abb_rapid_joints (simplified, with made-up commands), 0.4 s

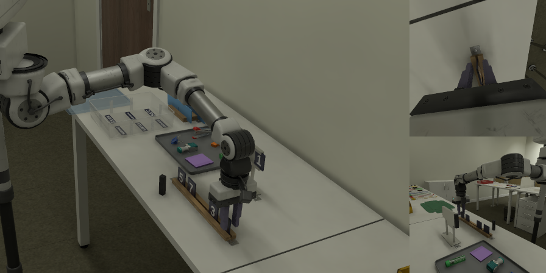R joints -32 99 103 95 83 76 3, 761 -130 46, 1 0 -100, -90 -43 -1, 23. Torso joints 571. Camera 571 -1238 846, 9 89 -45, 100 -7 7
MoveAbsJ [-32.2,98.8,102.9,95.4,82.5,76.4,3.1], v10, fine, tool0;
g_MoveTo 23.0;
Set_torso [571.5];

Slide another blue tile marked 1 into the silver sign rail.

MoveAbsJ [-32.1,98.4,103.3,95.3,83.0,75.9,3.1], v20, fine, tool0;
g_MoveTo 0.0;
